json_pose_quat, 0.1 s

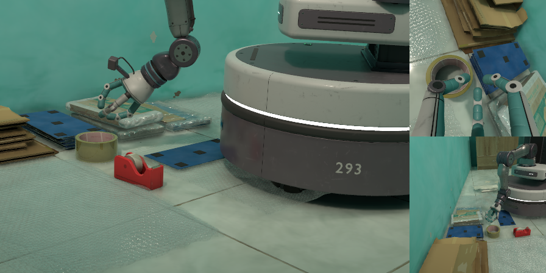R 520 13 93, 76 2 -64, 3 -100 0, 22, tips 0 -21 121, 14 8 120, -14 8 120. Camera 131 1460 478, 11 -95 -28, -99 -12 5
{"arm": {"position": [0.520, 0.013, 0.093], "rotation": [0.005, -0.907, -0.014, -0.421], "gripper": 0.022, "thumb": [0.000, -0.021, 0.121], "index": [0.014, 0.008, 0.120], "middle": [-0.014, 0.008, 0.120]}}

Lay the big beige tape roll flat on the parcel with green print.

{"arm": {"rotation": [0.007, -0.907, -0.014, -0.421], "gripper": 0.036, "thumb": [0.000, -0.025, 0.123], "index": [0.022, 0.012, 0.123], "middle": [-0.022, 0.012, 0.123]}}
